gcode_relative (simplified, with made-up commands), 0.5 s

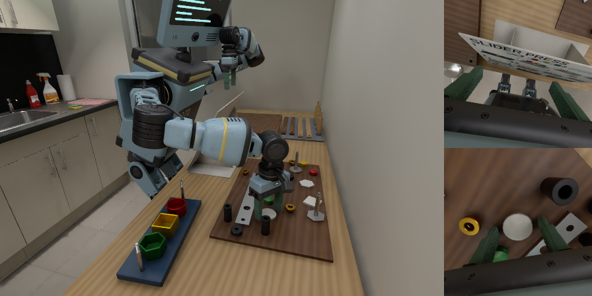R 536 -432 26, 0 0 -100, -65 -76 0, 64. L 289 76 312, 0 0 -100, 0 -100 0, 110. Base. Camera 583 -1018 478, -28 88 -39, 96 29 -3

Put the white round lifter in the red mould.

T1 G91 G1 X-0.1 Y-0.2 Z-1.3 A0.0 B0.0 C0.0 S43.3
